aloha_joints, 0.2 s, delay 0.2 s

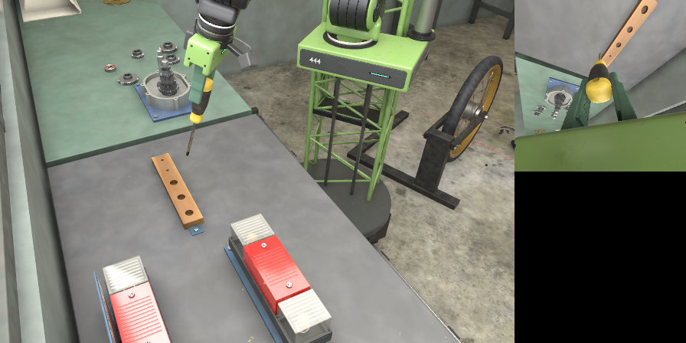R joints 1 29 109 -26 41 -80, 789 -75 1124, 5 -29 -96, 99 16 1, 31. Torso joints 706. Base. Camera 1406 380 1566, -68 -36 -64, -47 88 0
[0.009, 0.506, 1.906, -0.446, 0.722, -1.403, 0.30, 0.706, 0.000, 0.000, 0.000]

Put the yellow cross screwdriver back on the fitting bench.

[0.117, 0.437, 2.124, -0.656, 0.446, -1.668, 0.27, 0.706, 0.000, 0.000, 0.000]
